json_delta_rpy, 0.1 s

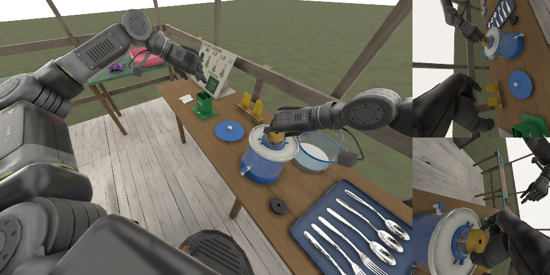R 488 -46 227, 49 9 -87, -18 98 0, 31, tips 15 15 124, 16 77 125, 6 45 63, -10 43 56, -22 42 51. L 549 288 331, 60 -3 -80, 4 100 0, 45, tips 15 -6 125, 15 -87 126, 6 -44 74, -10 -41 65, -22 -39 60. Base. Head 24 45. Camera 97 34 575, 60 29 -75, 40 -91 -2

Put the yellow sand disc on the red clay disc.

{"right": {"position": {"x": 0.1, "y": -0.8, "z": -1.6}, "rotation": {"roll": -0.1, "pitch": -0.3, "yaw": 0.0}, "grip": 0.17}}
